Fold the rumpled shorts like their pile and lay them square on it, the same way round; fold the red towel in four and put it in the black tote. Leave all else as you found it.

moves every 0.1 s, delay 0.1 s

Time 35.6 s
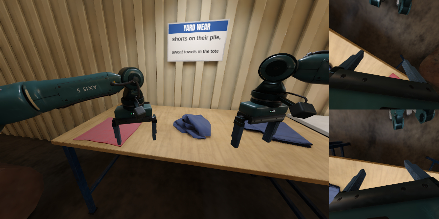C521 R569552324500600499402500479110e618502268 L476558337501600500402501479110e417516292 E488521

hold
E490502
E466505
E432511
E401516
E382519
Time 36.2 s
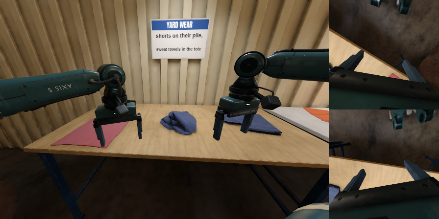C522 R552551334500600499407500463110e610502288 L458558332501600500407501462110e408515277 E478523

E380519
E397516
E428511
hold
hold
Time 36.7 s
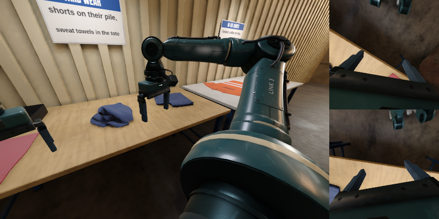C527 R491550346500600499440500420110e565500337 L412556296500600501440501420110e398514223 E447528

hold
hold
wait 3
E510508
E535528
E569554
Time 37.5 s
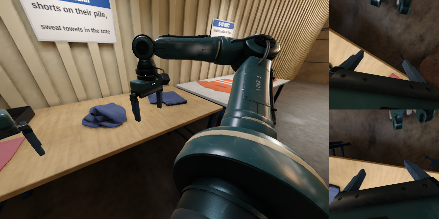C528 R488550346500600499442500418110e562500338 L411556294500600501442501418110e398514221 E445528

E600579
E618593
E620595
E604582
E572557
